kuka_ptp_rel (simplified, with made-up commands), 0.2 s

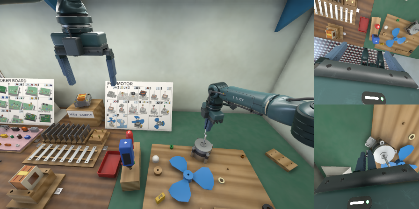R joints 89 22 -105 49 -80 78 101, 619 -220 133, 0 0 -100, -97 -25 0, 8. L joints 137 36 -116 86 126 -98 44, 459 205 440, 0 0 -100, 0 -100 0, 110. Torso joints 436. Base. Camera 119 5 584, 84 4 -54, 5 -100 0

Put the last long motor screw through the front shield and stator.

R: PTP_REL {A1 1.06, A2 4.46, A3 -1.56, A4 7.98, A5 -0.23, A6 -1.38, A7 3.28}
R: GRIP(0.0)
